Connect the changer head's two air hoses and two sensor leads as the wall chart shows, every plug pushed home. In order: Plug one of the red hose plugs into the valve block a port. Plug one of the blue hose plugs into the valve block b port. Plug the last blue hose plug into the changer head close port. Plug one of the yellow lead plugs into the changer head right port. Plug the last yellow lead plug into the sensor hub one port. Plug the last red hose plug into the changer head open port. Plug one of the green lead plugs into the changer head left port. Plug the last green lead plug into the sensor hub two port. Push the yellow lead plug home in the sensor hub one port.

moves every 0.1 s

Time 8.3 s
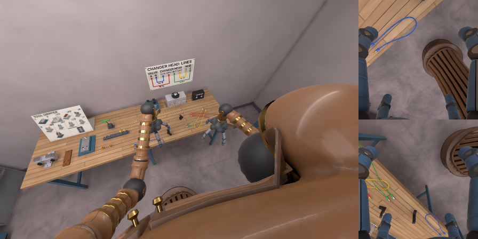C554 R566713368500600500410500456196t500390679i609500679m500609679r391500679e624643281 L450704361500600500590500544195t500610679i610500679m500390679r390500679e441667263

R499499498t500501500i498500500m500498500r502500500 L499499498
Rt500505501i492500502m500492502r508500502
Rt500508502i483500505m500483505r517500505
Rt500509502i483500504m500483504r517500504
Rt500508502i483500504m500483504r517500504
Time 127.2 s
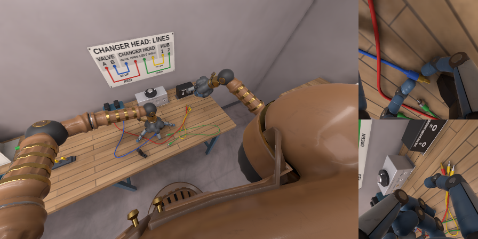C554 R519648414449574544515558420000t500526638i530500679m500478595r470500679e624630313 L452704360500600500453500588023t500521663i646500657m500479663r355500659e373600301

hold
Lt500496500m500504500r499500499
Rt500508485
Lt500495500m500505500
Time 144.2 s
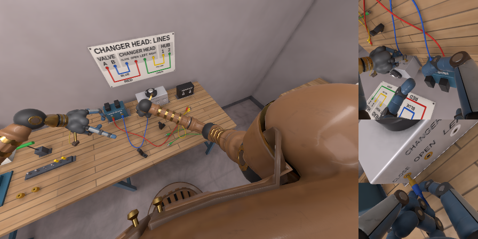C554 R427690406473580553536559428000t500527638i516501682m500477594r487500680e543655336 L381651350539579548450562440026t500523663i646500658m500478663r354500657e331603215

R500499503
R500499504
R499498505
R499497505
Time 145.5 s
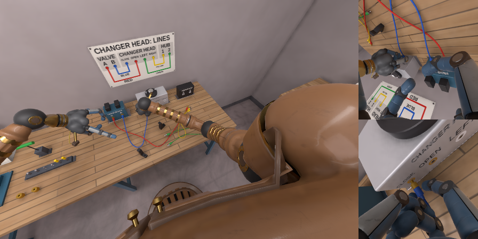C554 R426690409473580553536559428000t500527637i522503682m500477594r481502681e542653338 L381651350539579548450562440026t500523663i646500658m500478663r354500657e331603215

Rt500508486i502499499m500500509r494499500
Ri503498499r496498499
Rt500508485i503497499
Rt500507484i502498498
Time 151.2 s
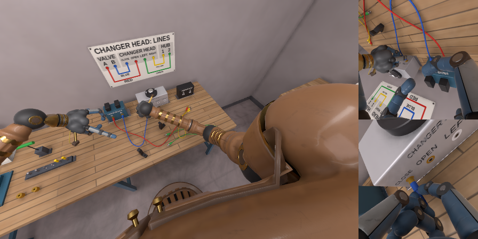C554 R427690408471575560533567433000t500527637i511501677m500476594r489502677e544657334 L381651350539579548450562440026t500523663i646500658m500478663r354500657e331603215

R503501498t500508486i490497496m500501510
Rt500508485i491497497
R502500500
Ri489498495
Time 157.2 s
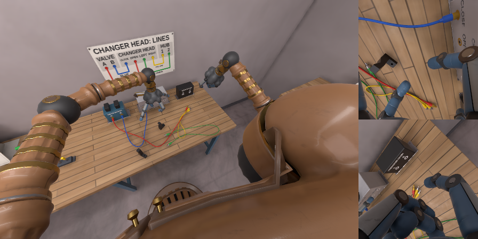C554 R544645429476588540536547419000t500527637i530500679m500477593r471500679e618627325 L451674398500600500420500560056t500538668i646500658m500462668r354500657e390583315

B500498500
B500492500
Rt500507486 B499484500
L501499499 B499475500
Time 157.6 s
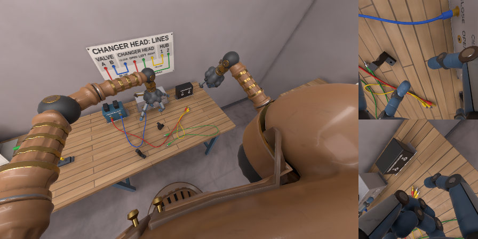C554 R545645430476588541536547419000t500527637i530500679m500477593r471500679e619627325 L452674399501600500420501560056t500538668i646500658m500462668r354500657e392583316

Rt500507485 B498467500
B498461500
L501499499 B498456499
B498451499
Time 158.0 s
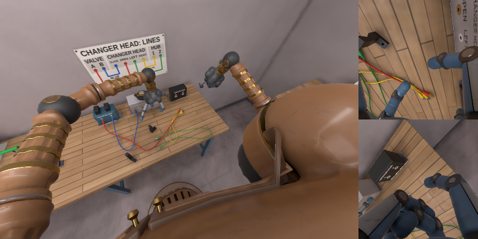C554 R544645430476588540536547419000t500527637i530500679m500477593r471500679e618627325 L451674399500600500420500560056t500538668i646500658m500462668r354500657e391583316

B497449500
B497448500
B497448499
Rt500507486 B498449499
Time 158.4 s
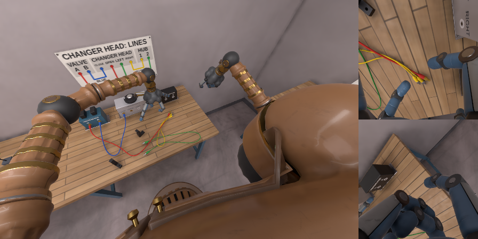C554 R544645429476588540536547419000t500527637i530500679m500477593r471500679e618627325 L451674398500600500420500560056t500538668i646500658m500462668r354500657e390583315

B498452500
Rt500507485 B498457500
B498463500
B498469499
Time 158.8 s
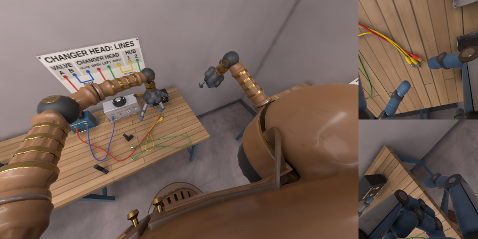C554 R543645429476588540536547419000t500527637i530500679m500477593r471500679e617627325 L450674398500600499420500560056t500538668i646500658m500462668r354500657e389583315

B499476500
B499485500
B499493500
hold
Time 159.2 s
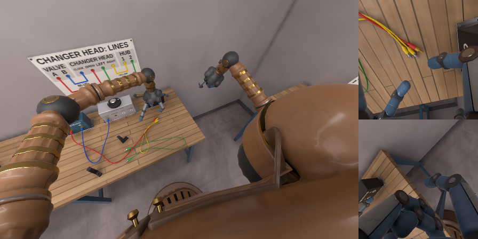C554 R543645429476588540536547419000t500527637i530500679m500477593r471500679e617627325 L450674398500600499420500560056t500538668i646500658m500462668r354500657e389583314

Rt500507486
hold
Rt500507485
hold
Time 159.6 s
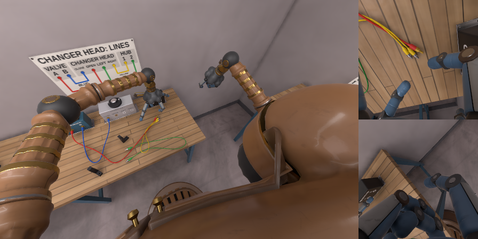C554 R544645429476588540536547419000t500527637i530500679m500477593r471500679e618627325 L451674398500600500420500560056t500538668i646500658m500462668r354500657e390583315

hold
hold
hold
L503511500500501500500t500496497m500504495
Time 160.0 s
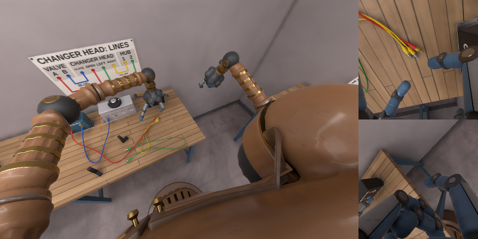C554 R544645429476588540536547419000t500527637i530500679m500477593r471500679e618627325 L451674398500600500420500560056t500538668i646500658m500462668r354500657e390583315

L508524503t500489495m500510494
Rt500507486 L511536505499501501500t500488496m500511496
L512541506499502502500m500510499e534522507
Rt500507485 L509541504500502501500e530521505
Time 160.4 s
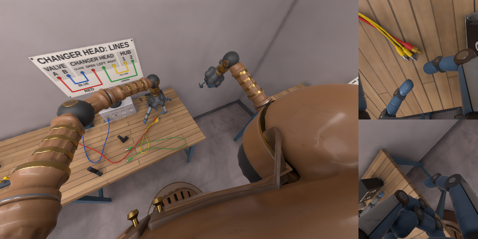C554 R544645429476588540536547419000t500527637i530500679m500477593r471500679e618627325 L455689401499600497421501561033t500526663i646500658m500474663r354500657e400591318

L505536502m500506499e524520503
L502528499t500498499
L499520498m500501499
L496510495t500495498i498500502m500504497r502500502
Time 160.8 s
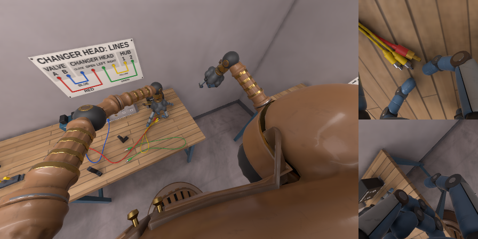C554 R544645429476588540536547419000t500527637i530500679m500477593r471500679e618627325 L456702402499600497422501562025t500524662i646500658m500479663r354500657e407598318

L494502492t500498500i501500500m500501500r501500500
L493499489t500499499i499500500m500503499r501500501
Rt500507486 L492499488t500496497i497500503m500508495r504500504
L491499488t500499500i501500499m500501500r499500499
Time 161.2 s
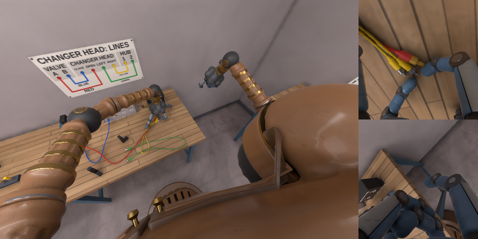C554 R544645429476588540536547419000t500527637i530500679m500477593r471500679e618627325 L454703398499600498422500562018t500520661i642500661m500483660r355500659e401599316

Rt500507485 L491499489t500497499i501500499m500503498r502500502
L493499490t500502503i503500497m500494504r497500497
L494499491t500502503i502500498
L496500494501500499500t500503503
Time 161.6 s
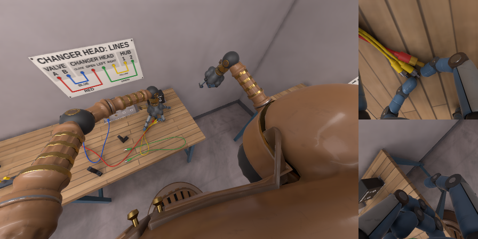C554 R544645429476588540536547419000t500527637i530500679m500477593r471500679e618627325 L451703394499600498422500562020t500520663i645500658m500481662r357500660e395599313

L498501497502500499500t500501501r496500496
L500501499501500499500r497500497e502499501
L500500499
Rt500507486
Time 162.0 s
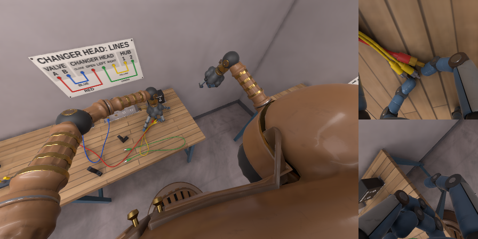C554 R544645429476588540536547419000t500527637i530500679m500477593r471500679e618627325 L450704394500600500422500562022t500521663i646500658m500479663r358500661e393598313

Lr497500497
Rt500507485
Lt500497500m500503500r495500496
L499500498t500495500m500505500
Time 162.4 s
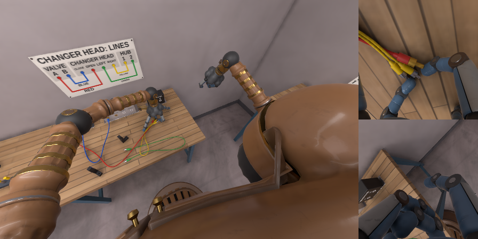C554 R544645429476588540536547419000t500527637i530500679m500477593r471500679e618627325 L450704394500600500422500562021t500520663i646500658m500480663r359500662e393599313

Lt500495500m500505500
L499499498t500495500m500505500
Lt500495500m500505500
Lt500495500m500505500
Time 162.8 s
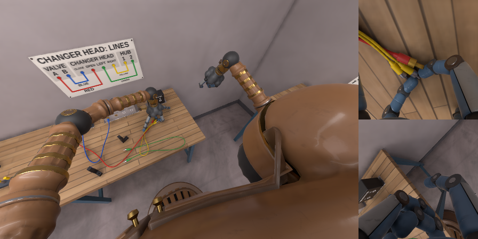C554 R544645429476588540536547419000t500527637i530500679m500477593r471500679e618627325 L450704394500600500422500562008t500513663i646500658m500486663r356500659e393599313

Rt500507486 Lt500495500m500505500
L501496500t500495500m500502500
Rt500507485 L504492503t500494495i497500502m500510493r500500499
L508490506500502500500t500488489i493500506m500520483r503500503
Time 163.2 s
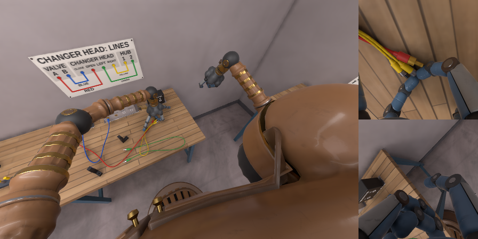C554 R544645429476588540536547419000t500527637i530500679m500477593r471500679e618627325 L451702395500600500422500562000t500509663i645500658m500489663r357500660e394598313

L511491509500503500500t500487487i492500506m500522480r507500505
L512494511500504500500t500491493i492500506m500515488r508500506
L512496511501504500500t500494495i492500506m500511492r508500506
L511498509501504500500i492500505r508500505
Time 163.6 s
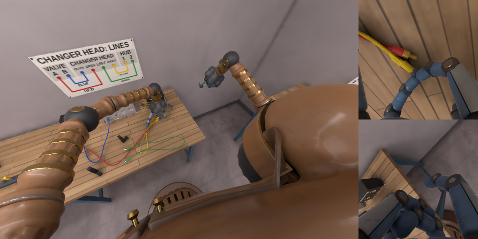C554 R544645429476588540536547419000t500527637i530500679m500477593r471500679e618627325 L456700400500600500425500567000t500508662i635500666m500491662r366500667e401597316

L510499507500504500500i492500505m500511491r508500505
Rt500507486 L507499506501503500500i492500505r508500505
L505498504501502500500i492500505r508500505
Rt500507485 L502498501i491500505m500512491
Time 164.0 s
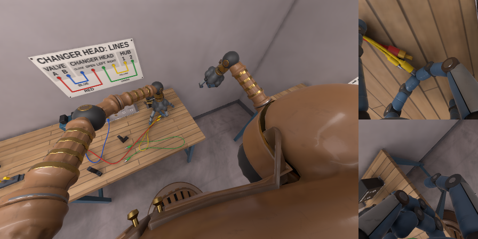C554 R544645429476588540536547419000t500527637i530500679m500477593r471500679e618627325 L460700403500600500429500570000t500508662i625500672m500491662r376500673e406598318

L501499499i491500504
hold
hold
hold
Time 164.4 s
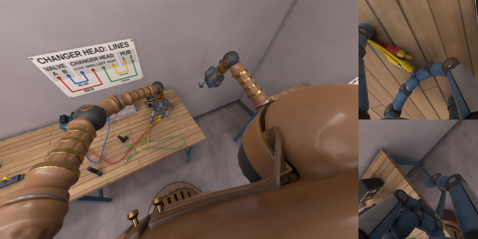C554 R544645429476588540536547419000t500527637i530500679m500477593r471500679e618627325 L460700403500600500429500570000t500508662i617500676m500491662r379500675e407598318

L499486499e502492503
Rt500507486 L499472499e497483504
L499460499t500492494i499500501m500513490
L499454497
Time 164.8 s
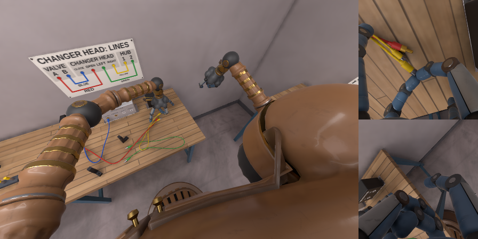C554 R544645429476588540536547419000t500527637i530500679m500477593r471500679e618627325 L460690403500600501429500570000t500508662i616500676m500491662r379500675e403591318

Rt500507485 L495451496498497498500t500490492m500515487
L492454494496493497500t500489490m500518484e489481499
L487466492495489495500t500487489m500520482e487486498
R498499498 L484479489494486493500t500485487m500522479
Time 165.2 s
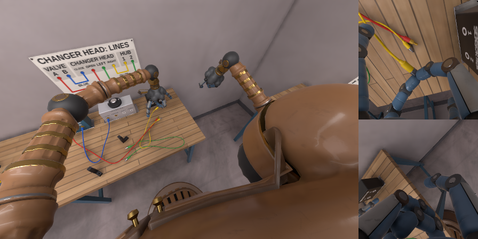C554 R544645429476588540536547419000t500527637i530500679m500477592r471500679e618627325 L457671401505600497422505563000t500508662i616500677m500491662r379500675e395583317

R489500492500500502500 L482490488494485491500t500484486m500525477
R479500484500500505500 L481495488494485491500t500484485
R469501477499500507500t500507486 L481498488494485491500
R462501473499500508500 L482499488495486491500t500485487i499500500m500523479
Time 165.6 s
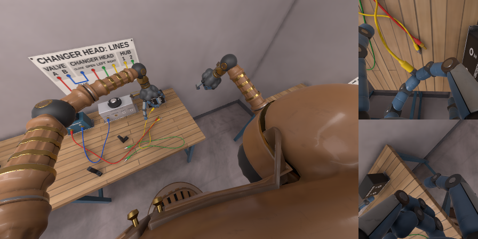C554 R535646423470587540532549419000t500527637i530500679m500477593r471500679e615632323 L450668396519598491412521542000t500508663i616500677m500491663r379500675e384586312

R459502471499500509500 L482498488496486491500t500487488m500521481e477510484
R458502470498501509500t500507485 L483498487497485491500t500489490i499500501m500518484r501500500e476510483
R458502470498501509500 L482498488498485491500t500488489m500519483e475513480
R458503471499500510500 L482499488498485490500t500486487m500521480r501500500e475516478
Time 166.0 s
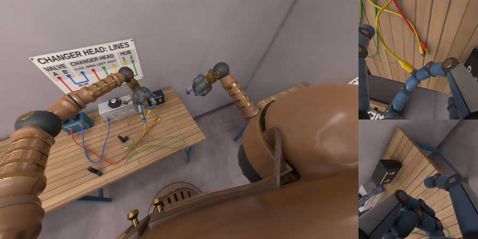C554 R517647411459583539525551417000t500527637i530500679m500477593r471500679e608642319 L443668391534594493408535520000t500508663i615500677m500491663r380500676e371591303

R458503471499500510500 L482499487498486490500t500485486m500524478r502500501e476517476
R458503470498500509500 L483498487499486490500m500523479r503500501e476517474
R458502470499501509500 L483499487500486490500t500489490i498500500m500518484r504500502
R457502470499501510500t500507486 L482499488500485490500t500492493i497500501m500513489r504500502
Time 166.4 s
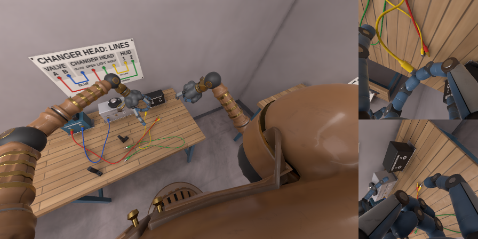C554 R497648398448576538516552416000t500527637i530500679m500477593r471500679e598653313 L436667387548588502412548499000t500508663i614500678m500491663r383500677e359598290

R458502471498501509500 L482498488500485490500t500493494i499500500m500512490r503500501
R458503471498501509500 L483498487501486490500i501500499r501500500
R458503470499501509500t500507485 L483499487502486490500i502500499e482520464
R458503470499501509500 L483499488503486491500i502500499
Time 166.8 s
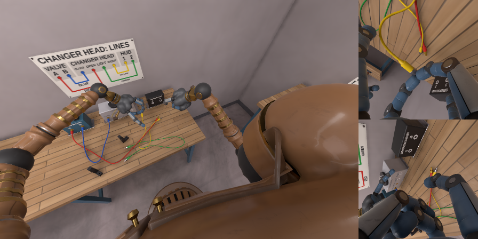C554 R478649386438569537507552415000t500527637i530500679m500477593r471500679e586663306 L429666382559579515423561480000t500508663i613500678m500491663r386500678e350607274

R458503470499501509500e466521475 L485498489503488492500
R458503470499501509500e465520472 L488498490502490493500i501500500
R459503471498502509500e468517473 L491500492502492495500i501500500
R461504472498502509500e474514475 L494500495502494496500
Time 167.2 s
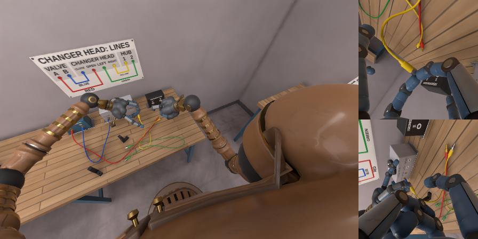C554 R459651373430561537498550414000t500527637i530500679m500477593r471500679e572672294 L423666379563572529434569471000t500508663i615500677m500491663r385500678e346615260

R465503474498501508500t500507486e482509481 L497499497
R470502478499501507500e496502494 L500499499500499499500
R477501483499501506500e507498504
R484501487499501504500e504498504
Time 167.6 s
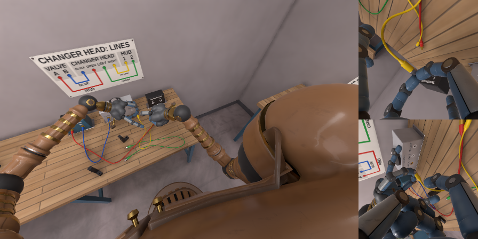C554 R445652364425554538491548413000t500527637i530500679m500477593r471500679e569673290 L422666379564570531437571469000t500508663i615500677m500491663r385500678e346616258

R492500493500500502500t500507485e500500501 L501499499
R498500497
hold
hold
hold
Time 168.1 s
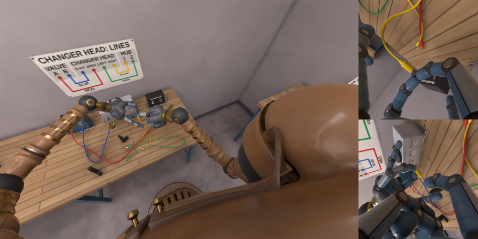C554 R442652362424553538490547413000t500527637i530500679m500477593r471500679e570673290 L422666379564570531437571469000t500508663i615500677m500491663r385500678e345616258

Rt500507486
R502500499
R503500500 L502499500
hold
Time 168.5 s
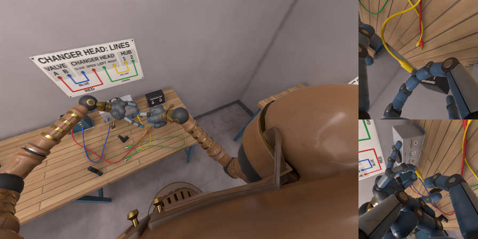C554 R443652362424553538490547413000t500527637i530500679m500477593r471500679e571673290 L423666379564570531437571470000t500508663i615500677m500491663r385500678e346616258

Rt500507485
hold
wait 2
R494505502
R487511506t500507486
